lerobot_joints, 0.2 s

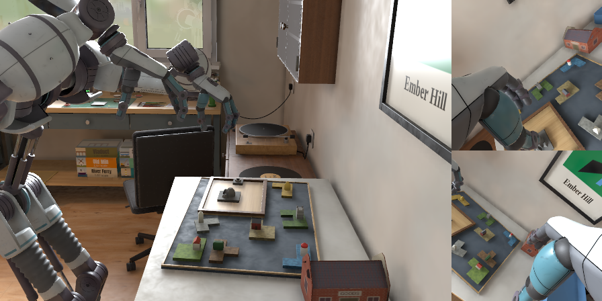R joints 95 81 -36 137 -90 89 -139, 484 -308 449, 1 -1 -100, 97 24 1, 119, tips 21 -14 152, 30 130 154, 6 130 155. L joints 92 45 -57 135 54 -104 70, 574 92 310, 0 0 -100, -100 8 0, 56, tips 22 -18 153, 33 -92 155, 9 -96 154. Torso joints 480. Camera 820 -1334 716, -14 94 -32, 99 15 1
{"right_j1.pos": 95.2, "right_j2.pos": 81.2, "right_j3.pos": -36.5, "right_j4.pos": 137.2, "right_j5.pos": -90.3, "right_j6.pos": 88.6, "right_j7.pos": -139.1, "right_grip.pos": 100, "right_thumb_x.pos": 21.3, "right_thumb_y.pos": -13.6, "right_thumb_z.pos": 151.9, "right_index_x.pos": 29.9, "right_index_y.pos": 129.6, "right_index_z.pos": 153.6, "right_middle_x.pos": 5.8, "right_middle_y.pos": 130.3, "right_middle_z.pos": 154.5, "left_j1.pos": 92.3, "left_j2.pos": 44.5, "left_j3.pos": -56.9, "left_j4.pos": 135.3, "left_j5.pos": 54.5, "left_j6.pos": -104.0, "left_j7.pos": 69.6, "left_grip.pos": 47, "left_thumb_x.pos": 21.7, "left_thumb_y.pos": -17.8, "left_thumb_z.pos": 153.5, "left_index_x.pos": 33.4, "left_index_y.pos": -92.3, "left_index_z.pos": 154.7, "left_middle_x.pos": 9.3, "left_middle_y.pos": -95.9, "left_middle_z.pos": 154.5, "t1.pos": 480.4}

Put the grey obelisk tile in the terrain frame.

{"right_j1.pos": 95.2, "right_j2.pos": 81.8, "right_j3.pos": -36.2, "right_j4.pos": 137.0, "right_j5.pos": -89.0, "right_j6.pos": 88.1, "right_j7.pos": -139.8, "right_grip.pos": 100, "right_thumb_x.pos": 21.2, "right_thumb_y.pos": -13.5, "right_thumb_z.pos": 151.9, "right_index_x.pos": 30.0, "right_index_y.pos": 129.5, "right_index_z.pos": 153.6, "right_middle_x.pos": 5.7, "right_middle_y.pos": 130.2, "right_middle_z.pos": 154.5, "left_j1.pos": 88.6, "left_j2.pos": 38.6, "left_j3.pos": -63.4, "left_j4.pos": 136.0, "left_j5.pos": 46.2, "left_j6.pos": -104.1, "left_j7.pos": 73.7, "left_grip.pos": 36, "left_thumb_x.pos": 21.7, "left_thumb_y.pos": -26.8, "left_thumb_z.pos": 153.5, "left_index_x.pos": 33.4, "left_index_y.pos": -87.3, "left_index_z.pos": 154.7, "left_middle_x.pos": 9.3, "left_middle_y.pos": -90.9, "left_middle_z.pos": 154.5, "t1.pos": 479.6}
